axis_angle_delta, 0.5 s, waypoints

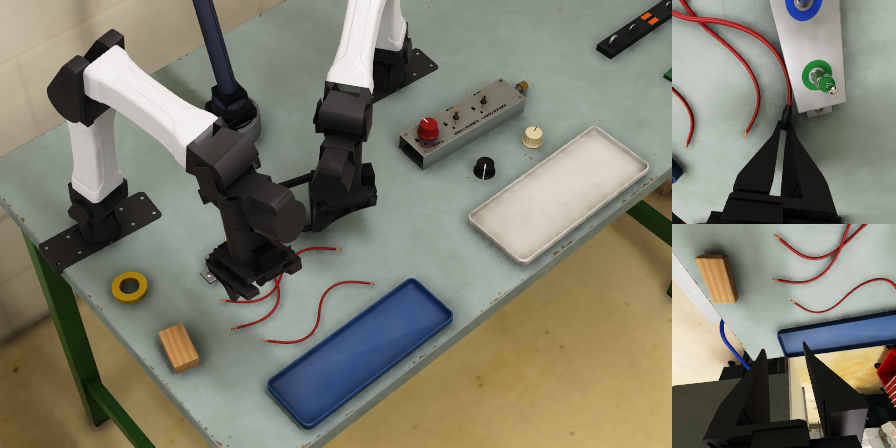R 383 -218 999, 30 -5 -95, -4 100 -6, 44. L 273 -15 879, 3 -4 -100, -92 40 -4, 9. Camera 1211 -667 2318, -50 37 -78, 59 80 0

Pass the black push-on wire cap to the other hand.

right position: -0.9 2.4 0.4; rotation: 0.09 -1.00 0.01 5.6
left position: 0.4 -0.1 4.7; rotation: -0.97 0.24 0.06 12.5; gripper: 0.0
